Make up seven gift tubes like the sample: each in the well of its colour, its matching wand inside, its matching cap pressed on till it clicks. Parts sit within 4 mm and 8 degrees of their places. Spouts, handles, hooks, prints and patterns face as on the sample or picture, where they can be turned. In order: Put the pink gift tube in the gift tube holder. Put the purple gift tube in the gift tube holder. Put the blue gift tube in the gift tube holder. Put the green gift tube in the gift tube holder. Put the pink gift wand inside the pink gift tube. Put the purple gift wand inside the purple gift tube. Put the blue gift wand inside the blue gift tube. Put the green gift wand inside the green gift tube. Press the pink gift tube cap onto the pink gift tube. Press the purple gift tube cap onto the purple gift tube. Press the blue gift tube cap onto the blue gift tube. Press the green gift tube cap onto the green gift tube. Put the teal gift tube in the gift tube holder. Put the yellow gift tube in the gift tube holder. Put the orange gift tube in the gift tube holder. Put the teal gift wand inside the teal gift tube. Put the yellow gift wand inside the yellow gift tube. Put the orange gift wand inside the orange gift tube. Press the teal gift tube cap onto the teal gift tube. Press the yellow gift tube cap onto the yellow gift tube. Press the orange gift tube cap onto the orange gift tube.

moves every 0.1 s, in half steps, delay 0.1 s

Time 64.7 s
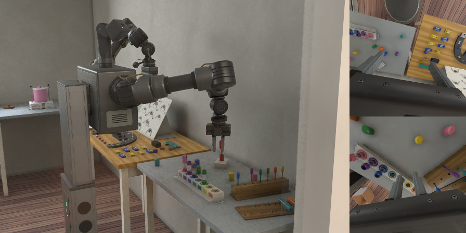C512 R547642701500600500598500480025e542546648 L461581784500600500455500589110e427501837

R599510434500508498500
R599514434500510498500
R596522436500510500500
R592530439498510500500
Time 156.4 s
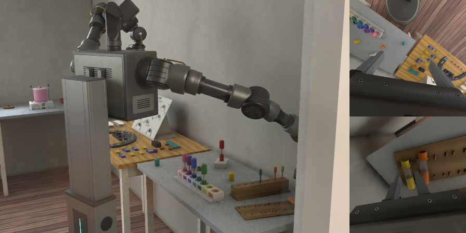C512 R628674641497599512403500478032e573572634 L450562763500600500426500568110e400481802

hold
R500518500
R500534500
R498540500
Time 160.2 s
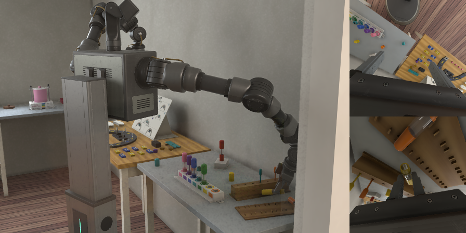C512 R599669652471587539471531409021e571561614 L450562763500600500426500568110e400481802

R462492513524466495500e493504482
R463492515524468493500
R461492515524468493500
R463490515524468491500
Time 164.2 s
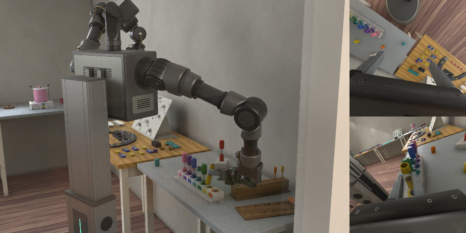C512 R533656676434516574575509565021e563578607 L450562763500600500426500568110e400481802

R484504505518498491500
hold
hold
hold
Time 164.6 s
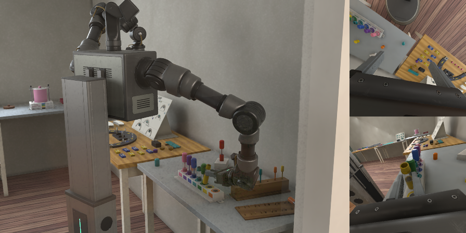C512 R531657676434512574575500566021e562581608 L450562763500600500426500568110e400481802

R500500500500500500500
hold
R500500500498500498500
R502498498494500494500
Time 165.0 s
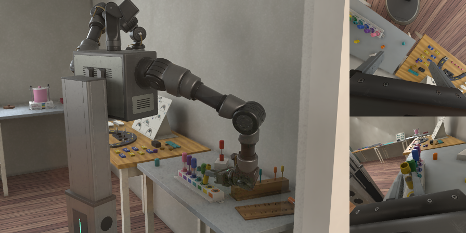C512 R531657676434512574575500566021e562581608 L450562763500600500426500568110e400481802

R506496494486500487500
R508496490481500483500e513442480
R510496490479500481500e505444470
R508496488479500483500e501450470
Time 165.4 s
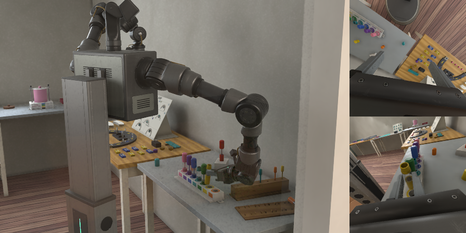C512 R532656675437527572575500566021e564571605 L450562763500600500426500568110e400481802

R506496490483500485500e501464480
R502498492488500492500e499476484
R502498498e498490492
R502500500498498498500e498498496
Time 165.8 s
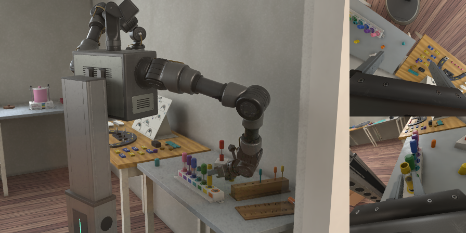C512 R533656674439537570575501566021e564566602 L449562763500600500426500568110e400481802

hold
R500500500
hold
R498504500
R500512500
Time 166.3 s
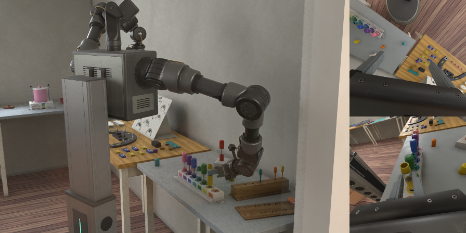C512 R533656674439538569575500566021e564566601 L450562763500600500426500568110e400481802

R500528500
R500544502502500500500
R500546500
R500536500
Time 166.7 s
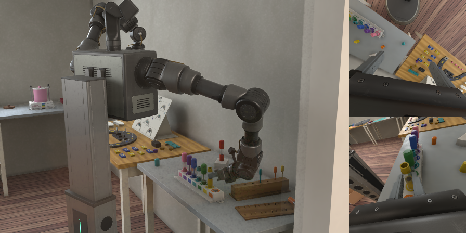C512 R533662674438538569575500567021e564572605 L449562763500600500426500568110e400481802

R500520500
hold
R498502500
hold
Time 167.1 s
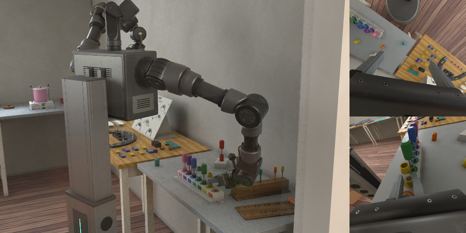C512 R533666674438537569575500567021e564574606 L450562763500600500426500568110e400481802

hold
R500500500500500500512
hold
hold
hold
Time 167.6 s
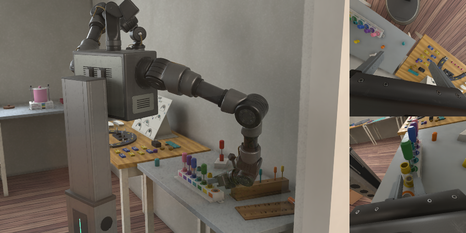C512 R533666674438537569575500566031e564574606 L450562763500600500426500568110e400481802

R500496500
R500482500
R506468498498500500500
R526468495492502498500
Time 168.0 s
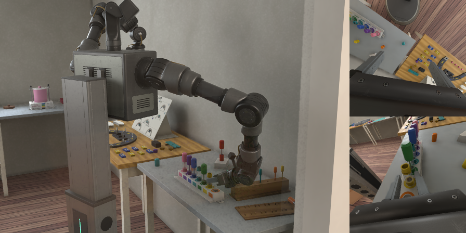C512 R533664674438538569575500567033e564573606 L450562763500600500426500568110e400481802

R552476492486506495500
R585490485478510493500
R609500480474512489500
R621506477470512487500
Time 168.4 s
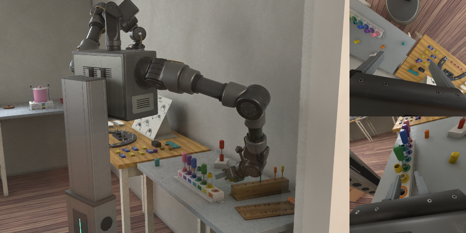C512 R545660672443547567578504563033e565565602 L449562763500600500426500568110e400481802

R625508475470514487500
R623510471470516487500
R623512469470516487500
R619512466473516485500
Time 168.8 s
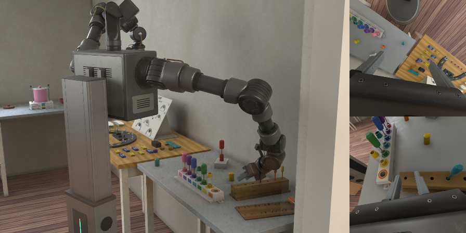C512 R572662666456566560585509552033e567560604 L450562763500600500426500568110e400481802

R619512462473518485500
R620514458475518485500
R618516454475518485500
R616518446475520483500
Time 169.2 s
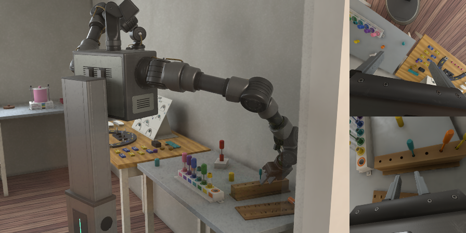C512 R593664659468578554591509542033e569560608 L449562763500600500426500568110e400481802

R608522440475520483500
R597528428477520483500
R577532425479518483500
R544532436485514485500
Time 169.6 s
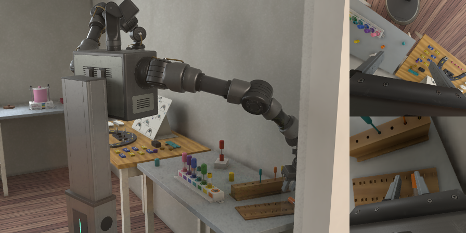C512 R614669646483589543596504528033e571563615 L450562763500600500426500568110e400481802

R516528459488510490500
R501518478
hold
hold
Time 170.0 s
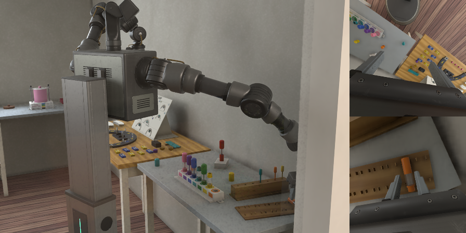C512 R618673639491592538598500522033e570566614 L449561763500600500426500568110e400481802

hold
R500504500
R500520498
R500534500
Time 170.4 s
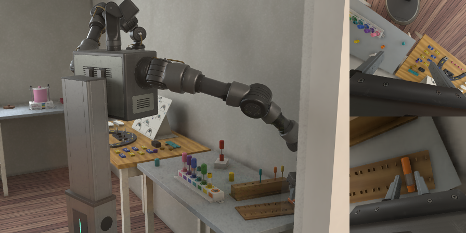C512 R618674639491592538598500522033e570566614 L450562763500600500426500568110e400481802

R500538502
R500530500
R500518500
hold
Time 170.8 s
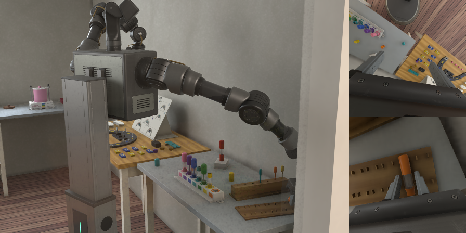C512 R618680639491592538597500522033e569574618 L450562763500600500426500568110e400481802

hold
hold
hold
R500500500500500500486
hold
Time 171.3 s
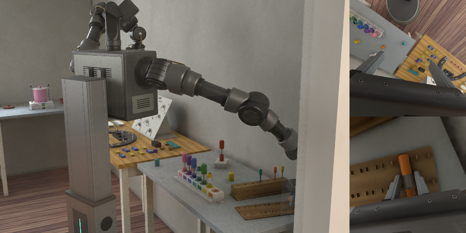C512 R618681639491592538598500522033e568574619 L449562763500600500426500568110e400481802

hold
hold
hold
hold
R500482500
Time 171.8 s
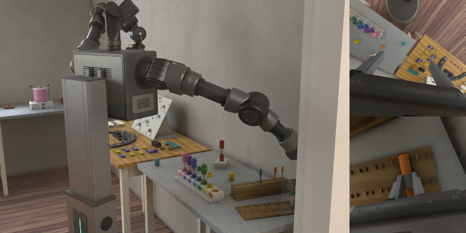C512 R618681639491592538598500522021e568575619 L450562763500600500426500568110e400481802

R498464500500502502500
R490452502500512510500
R478456505497520520500
R468460509495526528500
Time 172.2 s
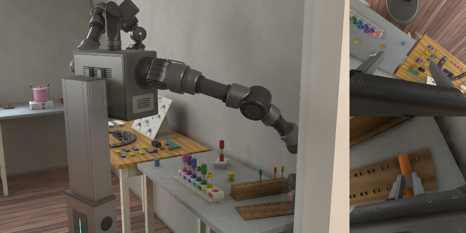C512 R616673639488592538599506515021e570567615 L450562763500600500426500568110e400481802

R462466513495528532500
R455470516493530532500
R453474516493530532500
R451476516491528532500
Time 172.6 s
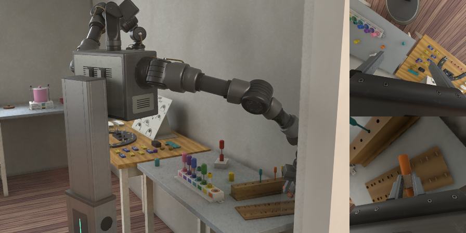C512 R609668642478590537597524498021e570563614 L450562763500600500426500568110e400481802

R449478516491528532500
R449480516489528530500
R449482516489528530500
R449484516489526532500
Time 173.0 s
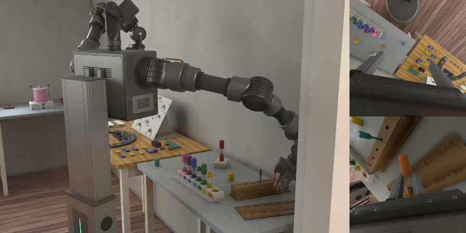C512 R598663645466587537586544474021e570559612 L450562763500600500426500568110e400481802

R447484516487526532500
R447486518487526532500
R447486518485526529500
R447486516485526529500
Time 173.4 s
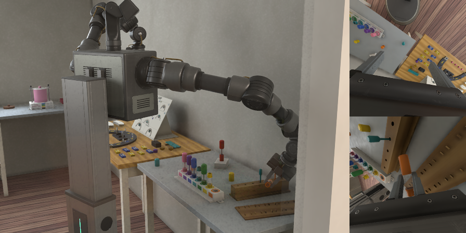C512 R589661648456582536571556458021e570559611 L450562763500600500426500568110e400481802

R449486516483524529500
R447488516483524531500
R447490518483524531500
R447490518481524529500
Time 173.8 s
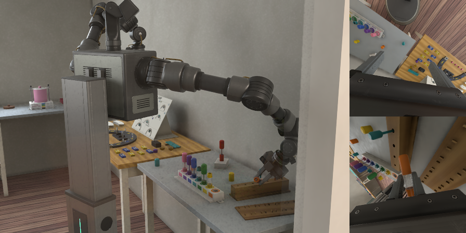C512 R578658651445576535547563438021e570560611 L450562763500600500426500568110e400481802

R449490518479522529500
R447490516479522529500
R447490516479522529500
R447492516479522529500
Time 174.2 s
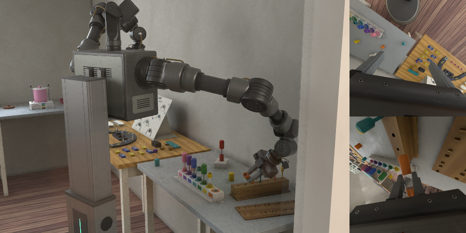C512 R567656655436569534525560424021e570561611 L450562763500600500426500568110e400481802

R449492518477520529500
R447494518477520529500
R447494518475518529500
R447496516475518529500
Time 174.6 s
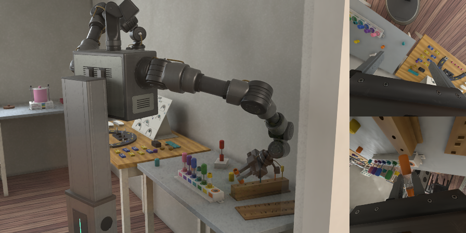C512 R558655658429562533505551414021e569563611 L450562763500600500426500568110e400481802

R449496518475518529500
R449500516473518529500
R449500516473516529500
R449504516473514529500
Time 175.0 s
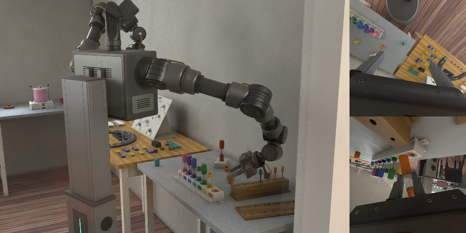C512 R547655661420552531484531406021e569568613 L450562763500600500426500568110e400481802

R449506516473514527500
R453514516473514527500e499526520
R459518514473512525500
R474520509479508521500
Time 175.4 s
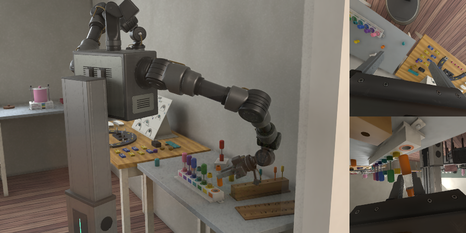C512 R538657664414543530471509405021e568573617 L449561763500600500426500568110e400481802

R486518505485506513500
hold
R498504500496502502500
hold
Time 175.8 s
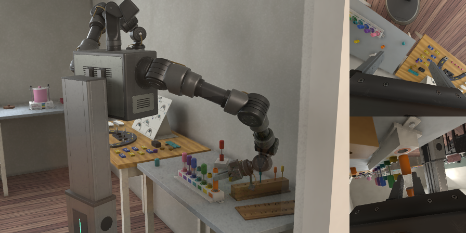C512 R536660665413539529469501405021e568576620 L450562763500600500426500568110e400481802

hold
hold
R500508498
R500518498
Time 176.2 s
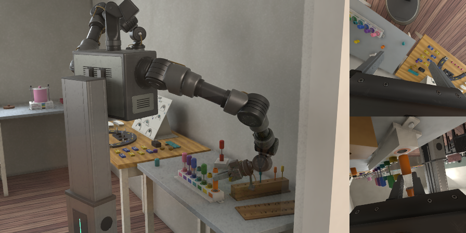C512 R536660665413539529468500405021e568576620 L449562763500600500426500568110e400481802

R500534498
R500542500
R500540500
R500530500
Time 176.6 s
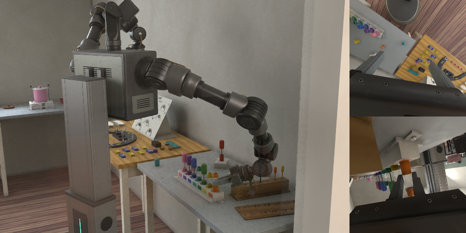C512 R536666665413539529468500405021e568580624 L449562763500600500426500568110e400481802

hold
hold
R500500500
hold
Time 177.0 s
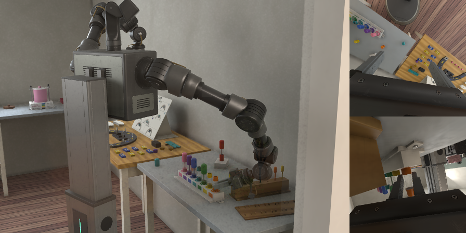C512 R536669665413539529468500405021e567583626 L449562763500600500426500568110e400481802

hold
R500500500500500500511
hold
hold
hold
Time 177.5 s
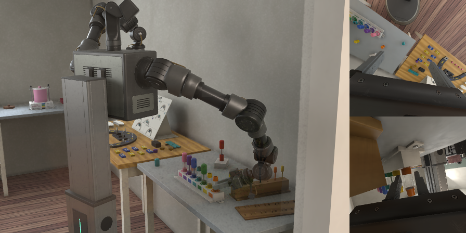C512 R536669665413539529468500405032e567583626 L450562763500600500426500568110e400481802

R506496498
R518492495
R534484493498502496500
R548474498494502490500
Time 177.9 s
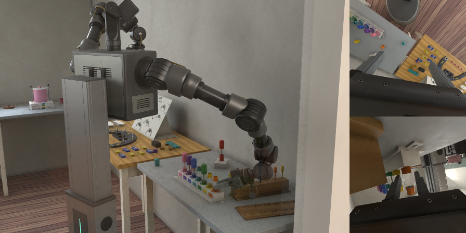C512 R538668664413539529468500405032e567582627 L449562763500600500426500568110e400481802

R564466506491506482500
R581460517485510475500
R593458526483512469500
R599460528483514467500
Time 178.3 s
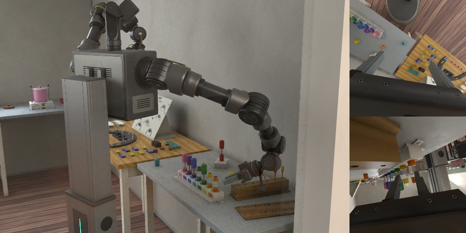C512 R550663665419550530464498407032e570575624 L450562763500600500426500568110e400481802

R601462530483514467500
R603462532485516467500
R603464532485516467500
R601470532487516467500
